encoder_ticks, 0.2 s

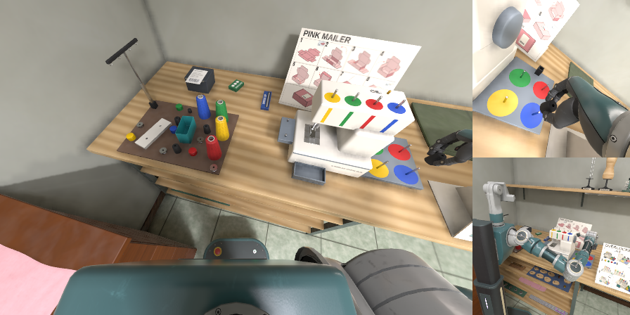R joints 140 117 -118 97 69 -73 2, 365 -613 132, 0 0 -100, 94 -35 0, 19, tips 15 28 124, 24 63 125, 6 63 125, -10 43 56, -22 41 51. Torso joints 636. Base. Head 0 59. Camera 119 -6 542, 52 0 -86, 0 -100 0
3643,3380,708,3156,2834,1216,2074,19,15,28,124,24,63,125,6,63,125,-10,43,56,-22,41,51,636,0,0,2048,2047,2717

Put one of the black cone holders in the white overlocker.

3649,3388,677,3145,2824,1245,2072,5,16,40,121,23,57,123,6,57,123,-10,43,56,-21,41,52,636,0,0,2048,2048,2717
